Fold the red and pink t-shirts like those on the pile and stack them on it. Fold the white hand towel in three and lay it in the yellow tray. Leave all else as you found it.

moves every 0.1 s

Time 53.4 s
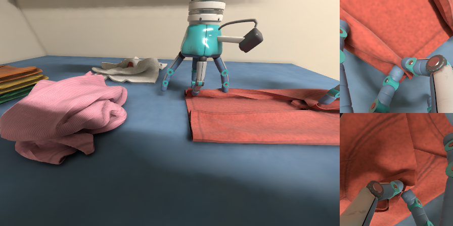C537 R594529297500600500498500400000t500503620i575500622m500517620r424500622e641476242 L514531316500600500498500400000t500517621i575500622m500504622r424500622e448452307 E509537

Rt500519483m500469478 Lt500478486m500531469
Rt500510490i506500497m500476486r495500498 L500498499t500484491i505500498m500520481r495500498
Rt500490500i512500494m500492497r488500494 Lt500496498i511500494m500495496r486500492
Rt500479502i520500487m500506502r485500491 L500497499499500499500t500506502i515500491m500475501r484500490
R500498499497500501500t500478503i515500489m500510504r487500491 L499497500496500500500t500509503m500472502r486500490
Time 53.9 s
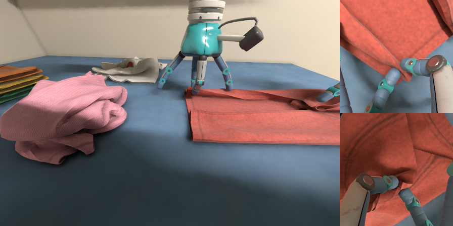C537 R594529297500600500498500400012t500489621i590500614m500515620r413500616e641476242 L514530316500600499498499400011t500518621i586500616m500493621r412500615e447452307 E509537

R500498499493500501500t500479503i509500492m500512504 L499497499493500500500t500510503i510500493m500474502r490500492
R499498499492500500500t500490502i506500495m500506502r493500494 L500498498491500500500t500504501m500487501
R499497498492500500500t500497500i506500495 L500497498490500500500i505500496m500496501
R500497497491500500500t500501500i503500497 L500496497490500501500t500499500i504500497
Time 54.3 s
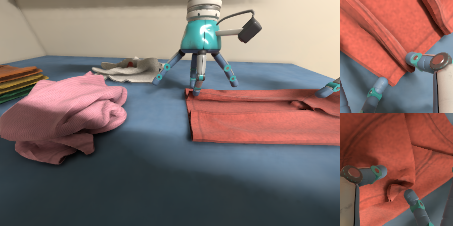C537 R594528296499599488498488401035t500476623i596500609m500524623r405500609e640476245 L514530315500599485498485401036t500524623i594500610m500475623r405500609e447456308 E509537

R500497496491500500500i502500498 L500496496491500501500t500498499
R499497496492500500500 L500497496491500500500t500499500m500501500
R499496495492500501500 L500497495491500500500
R500497495492500501500e497497506 L500497495491500500500
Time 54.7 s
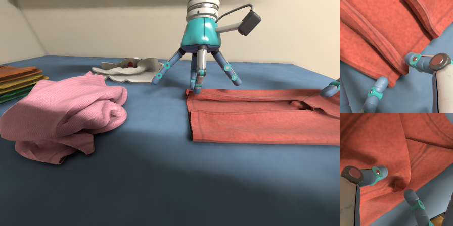C537 R594527294499597475498475403034t500476623i596500608m500524623r404500608e638477249 L514529314500596472498472404034t500523623i597500608m500476623r404500609e448459308 E509537

R500498495492500500500e496494508 L500498495491500500500
R499499494e499494503 L499499494
R499499492e503494496 L499499492
R500499490500500500500e503495495 L499498490
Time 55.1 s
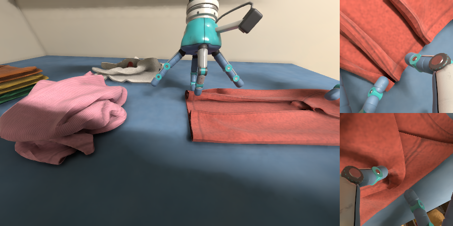C537 R593527291499595470498470405034t500476623i596500608m500524623r404500608e637475250 L514529311500594466498466406034t500523623i597500608m500476623r404500609e448461308 E509537

R500499489 L499499489
R500500488 L499499489
R500500487 L500499488
R499499487 L500499487e501496500
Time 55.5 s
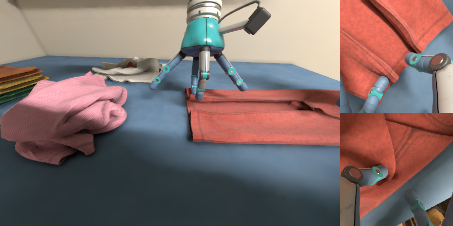C537 R594528287499595469498469405034t500476623i596500608m500524623r404500608e639473247 L514529307500594466498466406034t500523623i597500608m500476623r404500609e446460309 E509537

R499499488 L499499487e500495500
R500499488 L499499488
R500499488 L499499488
R499498488 L500498488
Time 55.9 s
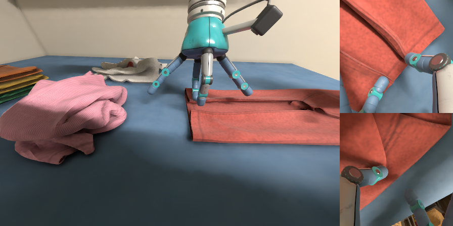C537 R593528281499595469498469405034t500476623i596500608m500524623r404500608e641472243 L513529301500594466498466406034t500523623i597500608m500476623r404500609e446459309 E509537

R499498488 L499498489
R500499490 L499498490
R500499491 L500498491
R500497493502500500500 L500497493503500500500
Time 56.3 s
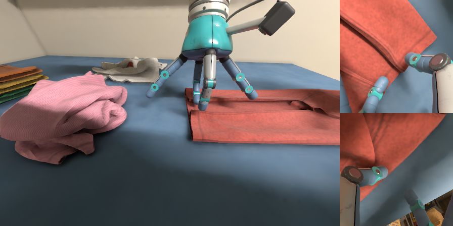C537 R593528277499595470498470405034t500476623i596500608m500524623r404500608e642471240 L513529297500594466498466406034t500523623i597500608m500476623r404500609e445458309 E509537

R500493494505500500500 L500494494505500500500
R499489495506500500500 L500489494507500500500
R500485495506500499500 L500486495507500500500
R500482496506500499500 L499482496507500500500
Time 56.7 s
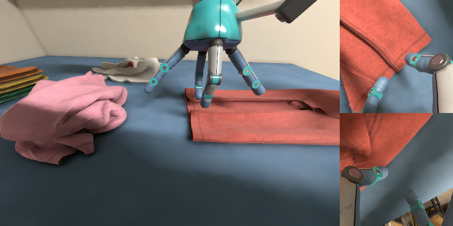C537 R593523276500598478497478402034t500476623i596500608m500524623r404500608e644468236 L513524295500597476498476403034t500523623i597500608m500476623r404500609e445452308 E509537

R500479497506500500500 L499479497507500500500
R499476497506500500500 L500476497507500500500
R500476497505500500500 L500476497507500500500
R500484498503500500500 L499484499
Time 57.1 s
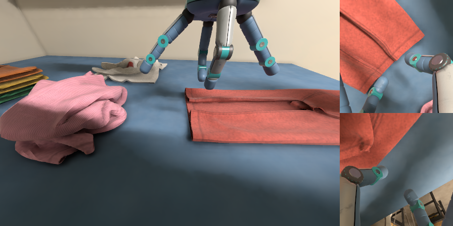C537 R593514275500599486497486401034t500476623i596500608m500524623r404500608e644462232 L513515295500599486498486401034t500523623i597500608m500476623r404500609e445444306 E509537

hold
hold
hold
B500500499
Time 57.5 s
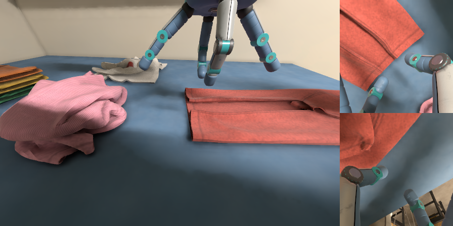C537 R593513275500599486497486401034t500476623i596500608m500524623r404500608e644461231 L513515295500599486498486401034t500523623i597500608m500476623r404500609e445443306 E509537

B500500490
L500499499 B500500473
L501499498 B500500454
R501498497 B500498444
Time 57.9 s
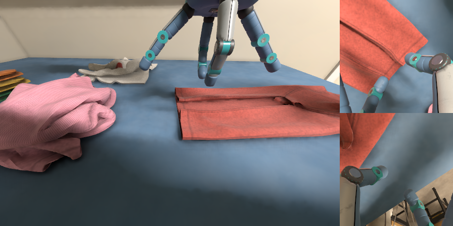C537 R593513275500599486497486401034t500476623i596500608m500524623r404500608e644461234 L514515295500599486498486401034t500523623i597500608m500476623r404500609e443443305 E509537

L501499500500501500500 B501496443
B501495448
B500493463
B500491482
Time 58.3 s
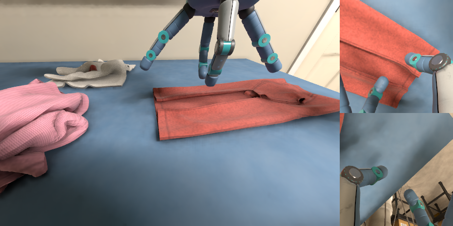C537 R593513275499599486497486401034t500476623i596500608m500524623r404500608e644461231 L514515295499599486497486401034t500523623i597500608m500476623r404500609e445443305 E509537

R499499500
R499499500 L499498499
hold
hold
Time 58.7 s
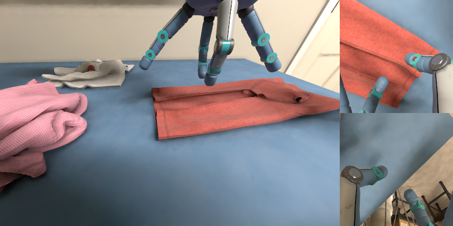C537 R593513275500599486497486401034t500476623i596500608m500524623r404500608e644461231 L513515295499599486497486401034t500523623i597500608m500476623r404500609e445443306 E509537

hold
L500499499
hold
hold
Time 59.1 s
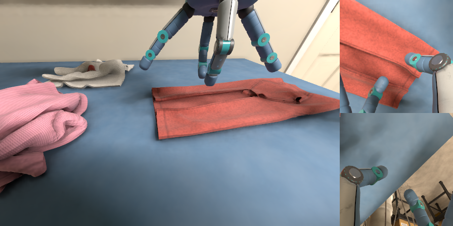C537 R593513275500599486497486401034t500476623i596500608m500524623r404500608e644461231 L513515295500599486497486401034t500523623i597500608m500476623r404500609e445443306 E509537

R490499516501498500500t500502500m500497500 L496500495501499500500t500497500m500503500 B500500500
R479499533503496500500t500503499i499500501m500495498r500500501 L491501491502497500500t500496498m500505498
R473498540503495500500t500510496i496500503m500485494r503500503 L489501489502496500500t500490496i498500502m500515494r501500502
R472499539503495500500t500503499i499500500m500495498r501500501 L490501490502496500500t500497499i499500500m500504499r499500500
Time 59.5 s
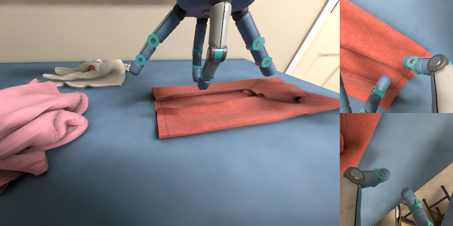C537 R584513289500599489503489401019t500482621i594500610m500515620r405500610e640467245 L510516291500599488502488401019t500517621i596500609m500484620r404500609e443442305 E509537

R471500537504495501500t500507497i497500503m500490496r502500502 L491501490502497500500t500494498i498500502m500509497r502500502
R470499533504495501500t500496502i503500498m500507503r498500498 L491501489503497500500t500505502i501500499m500494503r500500499
R470499530503495500500r497500497 L491502490502497500500i503500497
R469500528503495500500 L491502491502497501500i503500498r497500497
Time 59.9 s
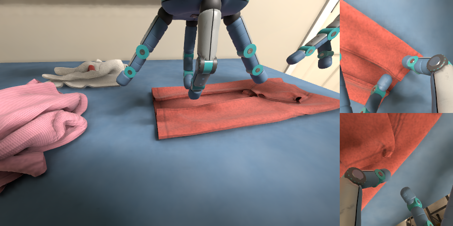C537 R571514303500600494511494401025t500481622i596500609m500518622r406500610e630472262 L506517287500600491506491401025t500520622i595500610m500482622r407500611e440439305 E509537

R468500526504495500500t500498501 L492501492502496501500t500502501r497500497
R467500522504495500500r498500498 L493501491502496500500
R467500518504495501500 L493502492502497500500
R466500515503495501500 L493502493503497500500
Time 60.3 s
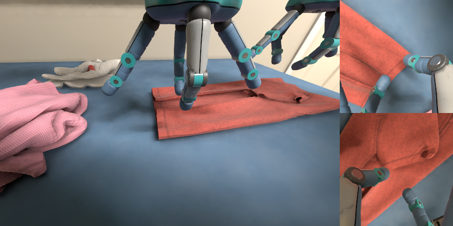C537 R559515312500600498517498402028t500479623i597500608m500521623r406500611e618474273 L504518285500600494511494401028t500521623i596500609m500480623r407500611e440438305 E509537

R463500513 L495501494503496500500
R459501510501499500500 L495501494502496500500
R455502509r498500498 L495502496502497500500
R452502508 L496502497502497500500
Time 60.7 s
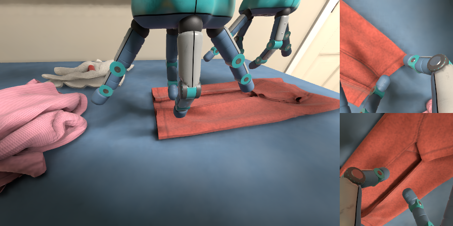C537 R539516317500600500520500402028t500479623i597500608m500521623r407500611e604475282 L501519283500600498516498401028t500521623i596500608m500480623r407500612e439436304 E509537

R449503507 L497502497502497500500
R448503506r498500498 L498502497502497500500
R448503505 L499502498
R450503504 L499502499
